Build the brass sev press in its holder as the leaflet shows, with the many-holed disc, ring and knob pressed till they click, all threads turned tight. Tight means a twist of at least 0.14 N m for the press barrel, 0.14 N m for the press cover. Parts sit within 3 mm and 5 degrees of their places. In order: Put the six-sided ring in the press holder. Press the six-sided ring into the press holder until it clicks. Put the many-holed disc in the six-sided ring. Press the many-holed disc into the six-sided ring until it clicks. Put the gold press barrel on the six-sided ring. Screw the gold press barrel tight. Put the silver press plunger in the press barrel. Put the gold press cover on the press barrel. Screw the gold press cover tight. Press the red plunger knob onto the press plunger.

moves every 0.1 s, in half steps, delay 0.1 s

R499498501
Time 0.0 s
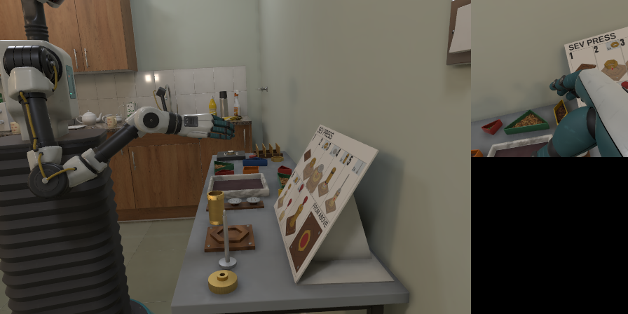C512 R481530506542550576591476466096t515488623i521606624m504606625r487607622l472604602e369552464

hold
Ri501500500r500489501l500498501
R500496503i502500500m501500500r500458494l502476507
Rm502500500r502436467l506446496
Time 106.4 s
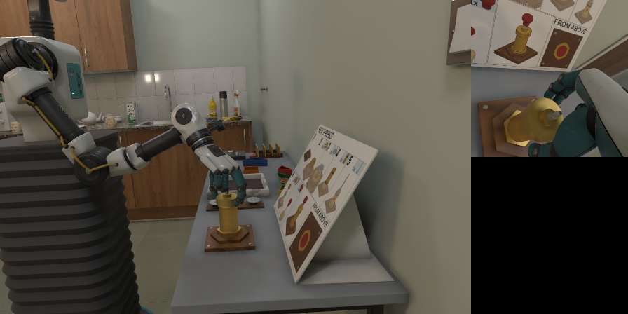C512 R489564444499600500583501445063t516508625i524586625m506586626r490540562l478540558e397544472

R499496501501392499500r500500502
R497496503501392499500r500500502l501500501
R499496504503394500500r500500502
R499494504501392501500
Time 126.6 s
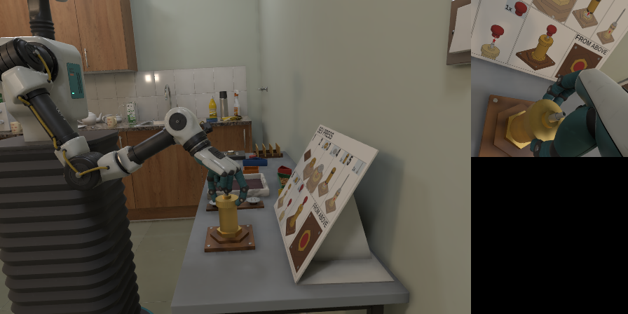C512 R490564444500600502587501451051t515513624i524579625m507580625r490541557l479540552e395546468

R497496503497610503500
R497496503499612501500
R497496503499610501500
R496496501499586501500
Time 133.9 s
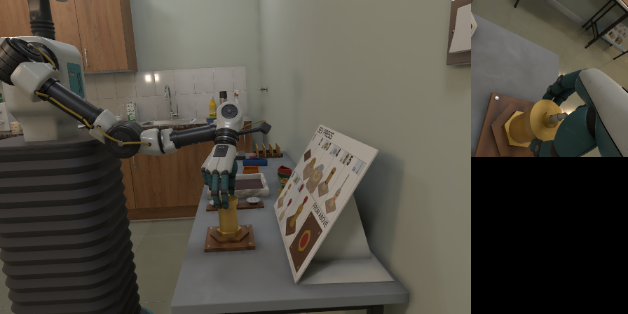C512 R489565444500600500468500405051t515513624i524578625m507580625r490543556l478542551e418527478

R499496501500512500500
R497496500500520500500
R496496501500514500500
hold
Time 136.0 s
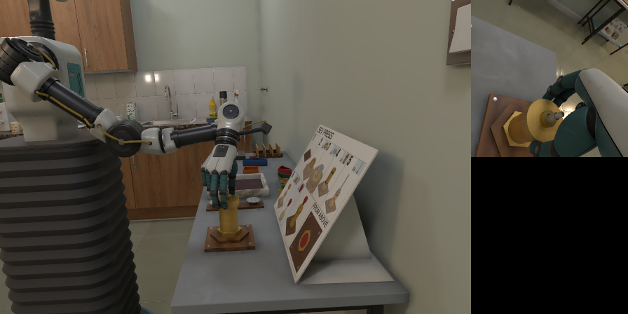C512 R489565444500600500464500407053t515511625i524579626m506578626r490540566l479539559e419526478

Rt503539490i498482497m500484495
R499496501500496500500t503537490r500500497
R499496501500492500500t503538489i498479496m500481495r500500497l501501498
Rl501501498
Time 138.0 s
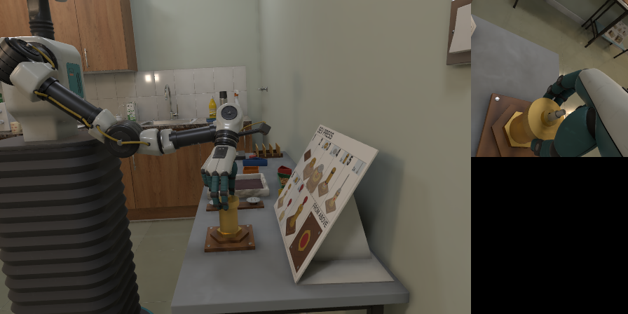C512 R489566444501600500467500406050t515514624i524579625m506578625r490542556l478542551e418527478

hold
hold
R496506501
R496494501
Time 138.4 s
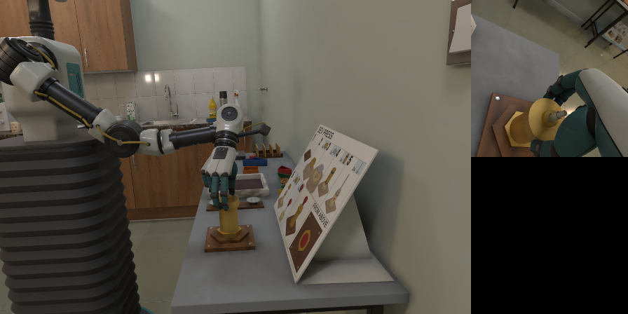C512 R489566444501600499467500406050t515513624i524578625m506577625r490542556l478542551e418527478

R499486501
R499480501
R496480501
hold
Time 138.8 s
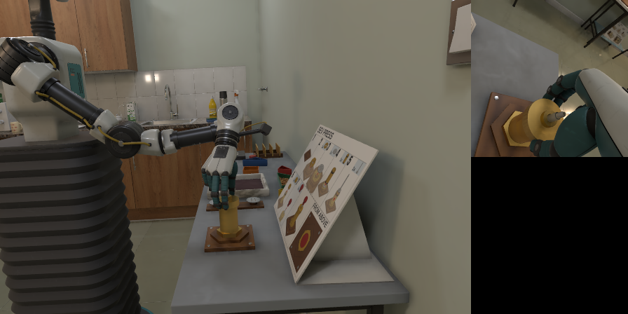C512 R489565444499600500467500406050t515513624i524578625m506577625r490542556l478542551e418527478

hold
R499488501
R499494501
R497494500
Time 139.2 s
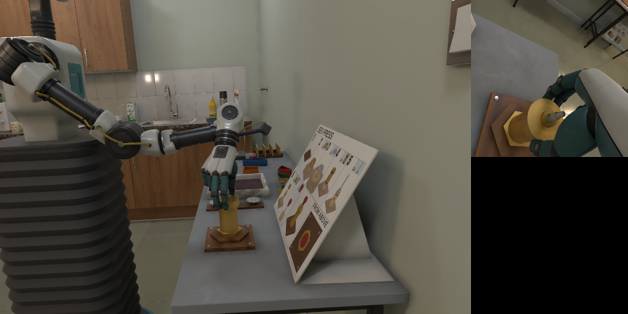C512 R489565444500600500467500406050t516513624i524578625m506577625r490542556l478542551e418528478

hold
hold
R499494501500510500500
R497494500500518500500t502540489i498482496r500501500
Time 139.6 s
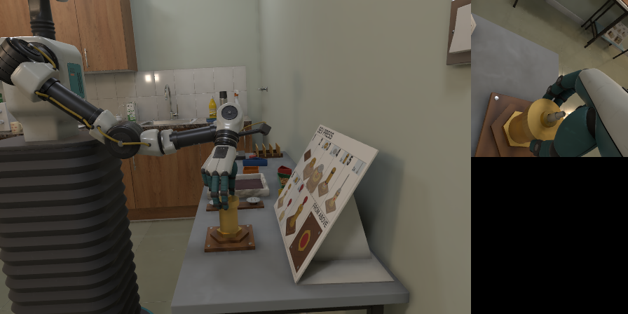C512 R489566444500600500466500406050t515513624i524578625m506577625r490542556l478542551e418527478

R496494501500514500500
R496494501
hold
Rt507540489m499482494
Rt505531494i497487498m499486496
Rt502511499i499495499m500495499
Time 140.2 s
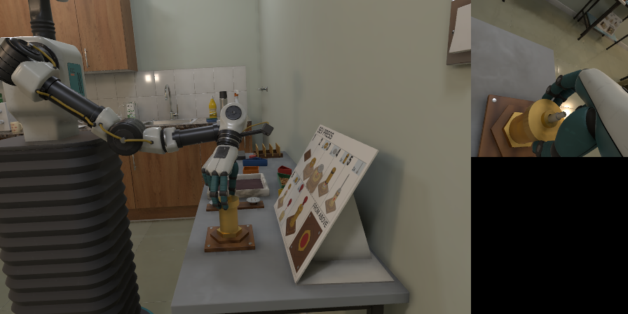C512 R489565444500600500459500409050t512513624i525577625m506577625r490543556l478542551e420525477

Rt500499500i500501500m500501500
Rt500497500i500503500m500503500
Rt500496499i500505500m500505500
Rt501490499i499513500m500512500r500499502l500498504
Rt502493500i499509500m500508500r500498506l500499503
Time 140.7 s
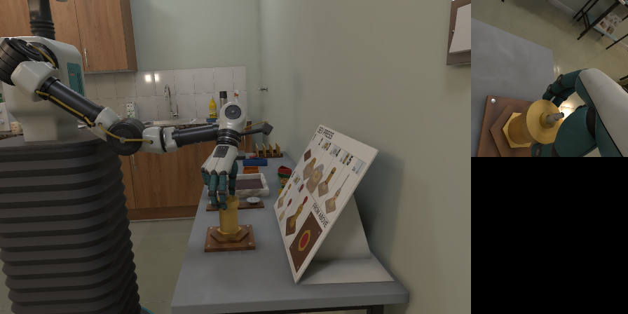C512 R489565444500600500459500409058t512508624i525581625m507582625r490543556l478542551e420525477

Rt502497501i499505500r500499504l501498506
Rt502502501r500499503l501500503
Rr500500502l500500503
R497492503500498500500t501502500l500500502
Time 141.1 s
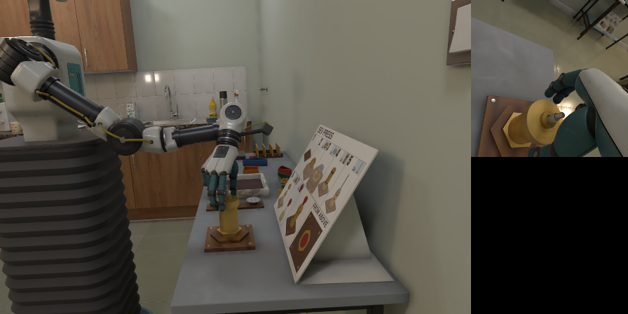C512 R489565444500600500459500409070t514504625i524589625m507588625r490541561l479540556e420525477

R497482503500486500500r500500502
R497468503500470500500r500500502
R497454503500456500500l500500501
R499444501500450497500r500500502
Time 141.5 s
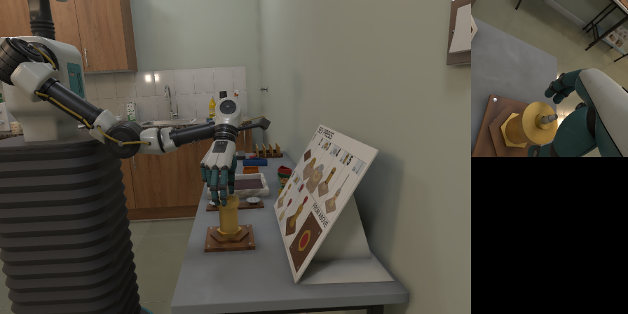C512 R489561444500600500474500404069t515505625i524589625m507588625r490541564l478540558e418527478

R503446503496452490500
R507452504493460479500l501499501
R519470507491476463500r500499501
R527490509489490451500
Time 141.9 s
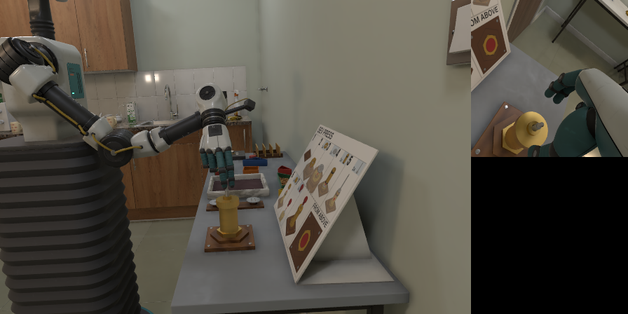C512 R491550444512599498506497400069t515505625i524589625m507588625r490541565l479539559e412533480

R524504509489498454500
R516508507492500465500
R510504504497500480500
R503500503
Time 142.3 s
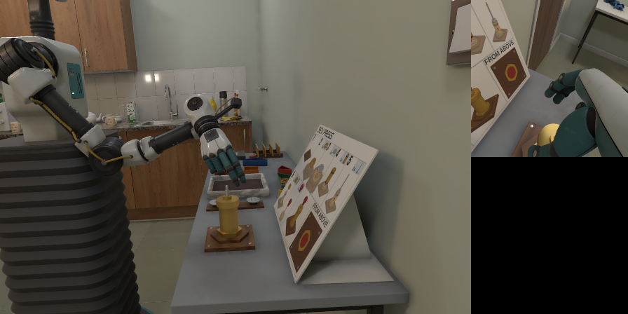C512 R497551445539592493507489401069t515505625i524589625m507588625r490540566l479539560e403540483

R499498501
hold
hold
hold
B501502502
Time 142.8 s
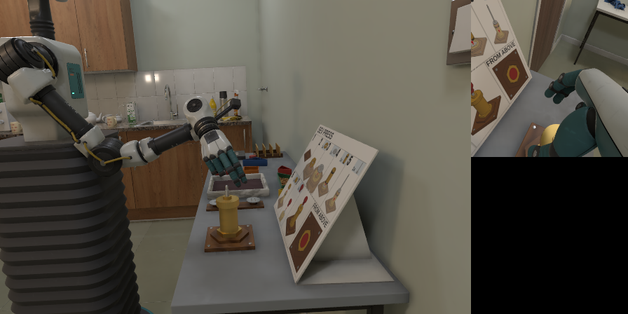C512 R497551445541591493506489401069t515505625i524589625m507588625r490540566l479539560e402540483

B503508508
B506516516
B510525524
B513533531
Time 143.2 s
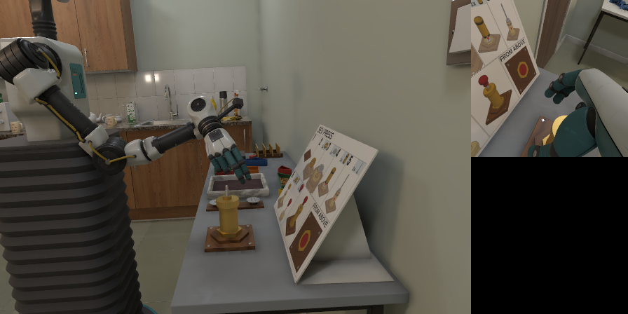C512 R501551454542591494510490401069t515505625i524589625m507588625r490540566l479539560e404540488

B516541539
B518547546
B519553551
B520558555
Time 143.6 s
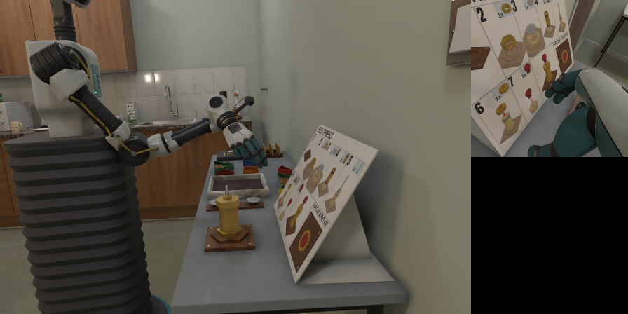C512 R515551493542591499522489403069t515505625i524589625m507588625r490540566l479539560e413540512

B522561559
B523564562
B522564562
B523565563
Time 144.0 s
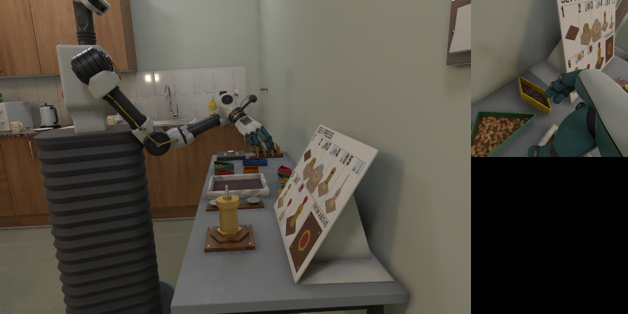C512 R525551550541591507539489409069t515505625i524589625m507588625r490540566l479539560e421540549

B522563561
B521559557
B520557555
B518551549
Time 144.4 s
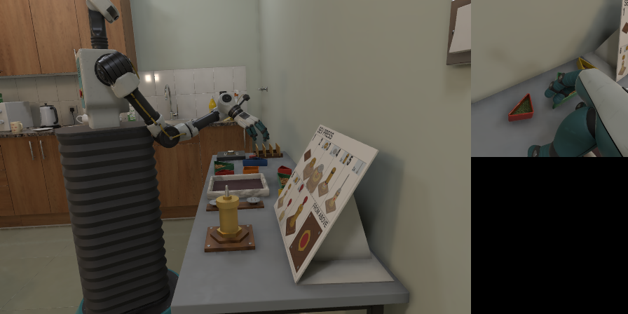C512 R524551609539591514555489417069t515505625i524589625m507588625r490540566l479539560e422540589

B517545544
B515539538
B512532531
B509523523
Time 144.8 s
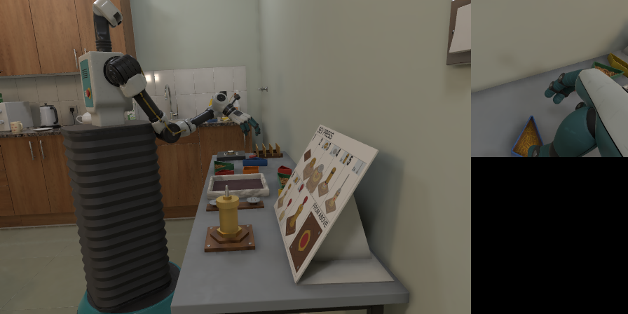C512 R516551649537591519565489425069t515505625i524589625m507588625r490540566l479539560e418541618

B506514514
B503506506
hold
hold
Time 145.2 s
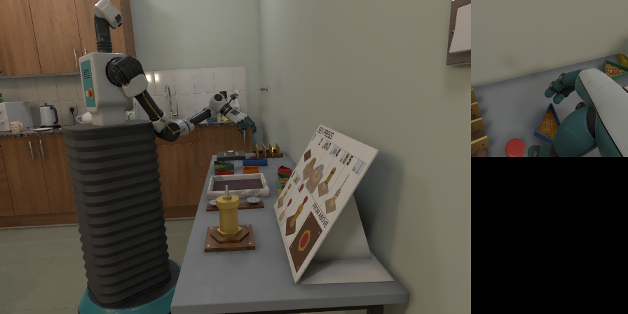C512 R513551661537591520568489428069t515505625i524589625m507588625r490540566l479539560e416541629

hold
hold
hold
hold
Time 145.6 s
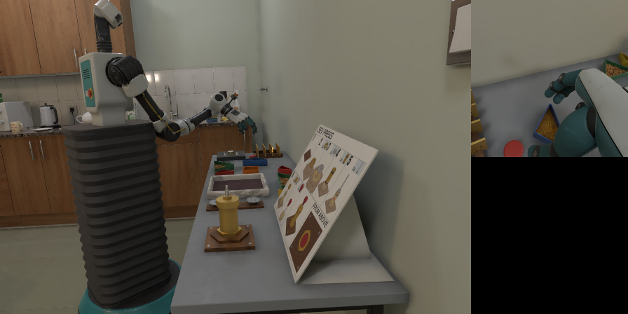C512 R514551660536591521568489428069t515505625i524589625m507588625r490540566l479539560e416540628

hold
hold
R506498514496490507500
R516504529490478516500
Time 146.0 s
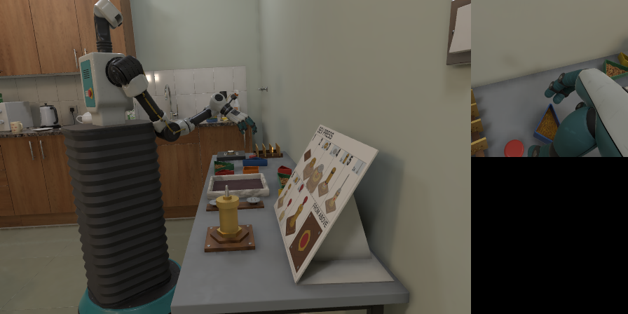C512 R514551660536591521569489428069t515505625i524589625m507588625r490540566l479539560e416540629

R522526535485468521500
R519552532478460526500
R515566522475456526500
R510566515475458523500
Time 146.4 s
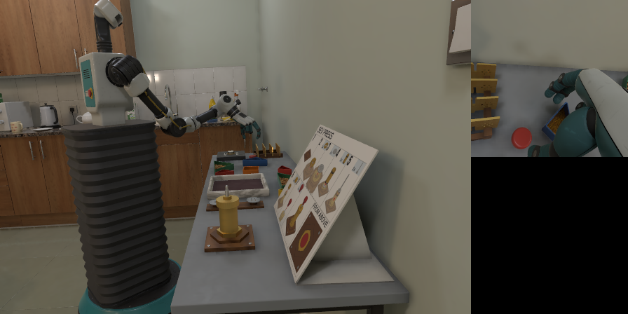C512 R518560667514598514586495450069t515505625i524589625m507588625r490540566l479539560e423536631

R503558508479464519500
R500544506482472513500
R497522503
R496504501499496501500
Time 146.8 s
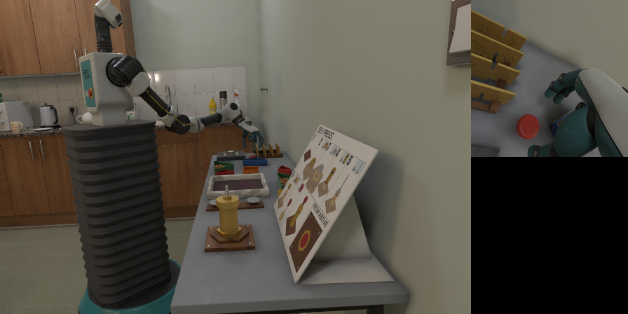C512 R519572669500600500596500472069t515505625i524589625m507588625r490540566l479539560e428533631

hold
hold
R499510499499500499500t500504500i500495500m500495500
R500522500
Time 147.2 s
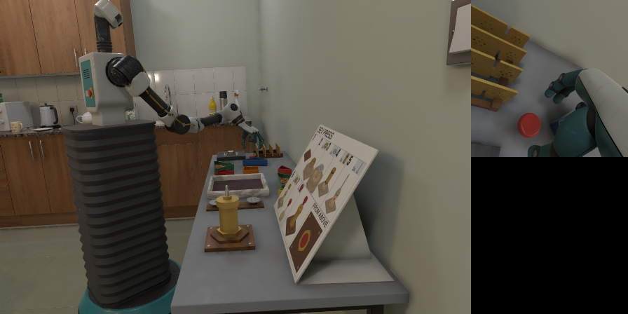C512 R519573669499600500596501473068t515505625i524589625m507588625r490540566l479539560e428533631

R497528500t500504500i500495500m500495500
R497526500t500501500i500499500m500499500
R497526500t500509500i499495500m500495499r500500499l500500499
R497524500t500502500i500499500m500499500r499500500l500501500
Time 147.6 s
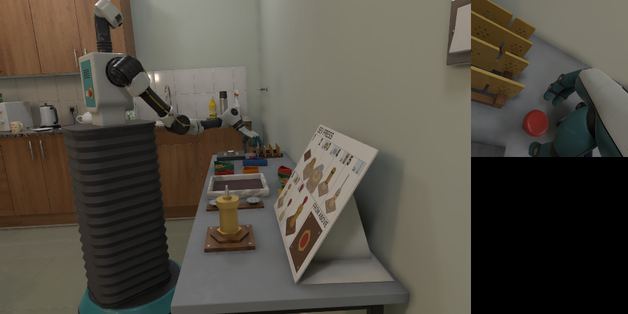C512 R519580669500600500596500473059t515509625i524584625m507583625r490540566l479539560e428533630

R497524500500500497500t500508500i499495500m500495500r500500499l500500499
R499522499t500498500i500501500m500502500r500500501l500500501
R497512500
hold
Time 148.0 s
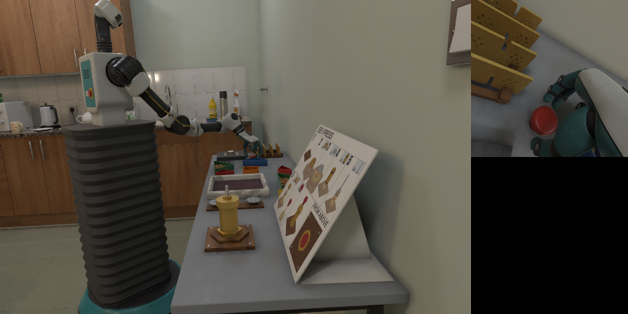C512 R519585668501600500596499473051t515514625i523581625m506581625r490540566l479539560e428534630

hold
R497496500
Rt500506500i500494500m500494500
Rt500512500i500488500m500488500
Rt500512500i500488500m500488500
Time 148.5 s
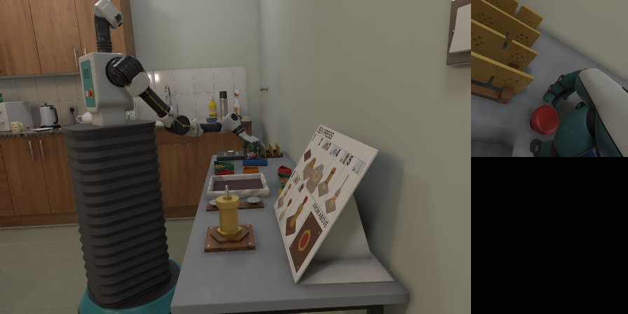C512 R519585669501600500596499473050t515514625i524579625m507580625r490540566l479539560e428534630

Rt500502500i500499500m500499500l500500499
Rt500506499i500497500m500498500r500500498l500500498
Rt501510498i500495499m500496499r500500497l501500497
R497492500t501512498i499493499m500494499r500500497
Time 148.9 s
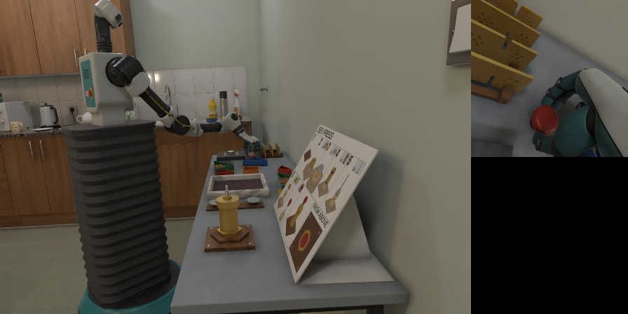C512 R519585669501600500596499473035t515523624i524572626m507573625r490540565l478539559e428534630

R497476500t501511498i499493499m500494499r500500497l501501497
R497454500r500500497
R497432500t501511498r500500497l500500498
R497416500r500500497l500500498
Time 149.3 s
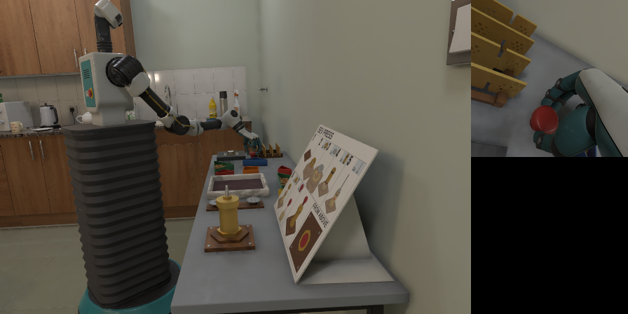C512 R519579668501600500596499473032t515523624i524571626m507571625r490540562l479540556e428534630

R499406501r500500497l500500498
R499404501
R499406501r500501498l500501498
R497412500
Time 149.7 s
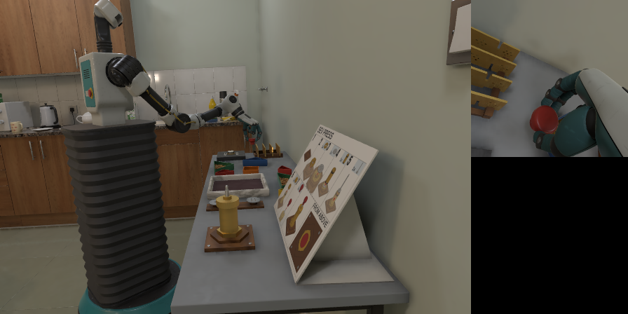C512 R519560669501600500596499473032t515524625i524571626m507571625r491540559l479540553e429532632

R497426500
R497442500r499501499l500501499
R497466500
hold
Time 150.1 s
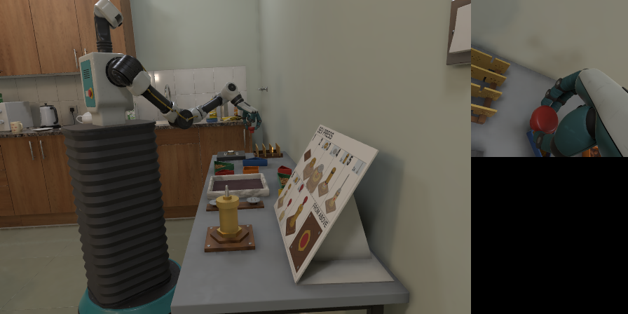C512 R519546668501600500596499473032t515524625i524571626m507571625r490541557l478541552e431527635

Rr500501499
hold
hold
B500498495
B500495487
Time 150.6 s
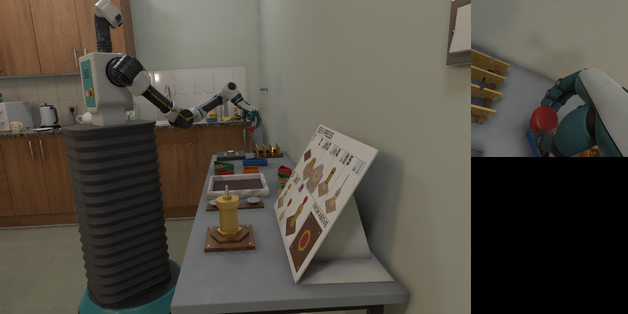C512 R519546668501600500596499473032t515524625i524571626m507571625r490542556l478542551e432527635

B499492478
B498489468
B498485459
B498482452
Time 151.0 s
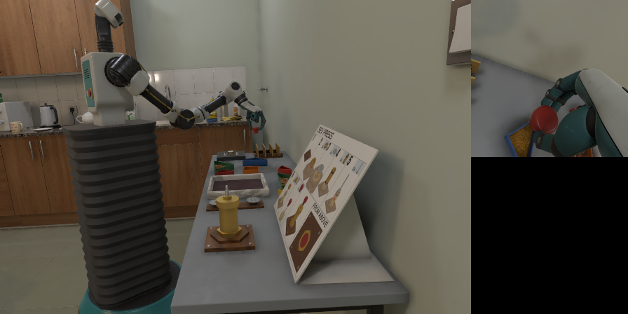C512 R524546652501600500594499465032t515524625i524571626m507571625r490542556l478542551e434527627

B497480445
B497477438
B497475432
B496474428
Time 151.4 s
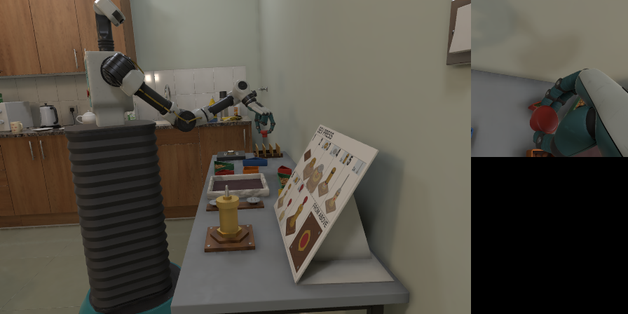C512 R532546614501600500586499449032t515524625i524571626m507571625r490542556l478542551e439527607

B495472424
B495471421
B496471420
B496471420
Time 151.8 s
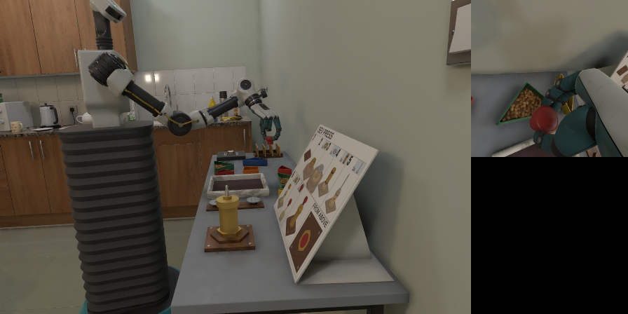C512 R531546562500600500572499430032t515524625i524571626m507571625r490542556l478542551e439527578

B495471420
B495472423
B496473426
B496475431
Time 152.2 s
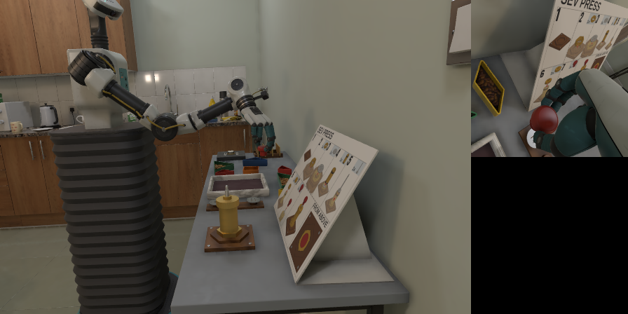C512 R520546517500600500555499417032t515524625i524571626m507571625r490542556l478542551e432527549

B497477437
B497479442
B497481449
B498484458
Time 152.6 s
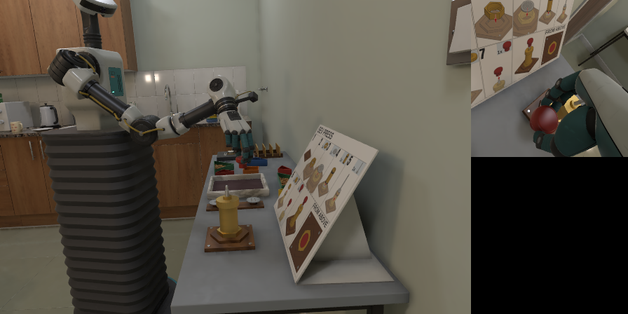C512 R499546474500600500536500407032t515524625i524571626m507571625r490542556l478542551e421527526

B499487466
B499491474
B499495484
B500498493
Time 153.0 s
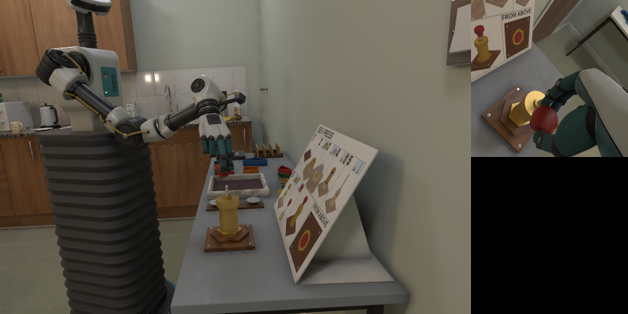C512 R487546457500600500527500404032t515524625i524571626m507571625r490542556l478542551e413527515

hold
hold
hold
R497496500
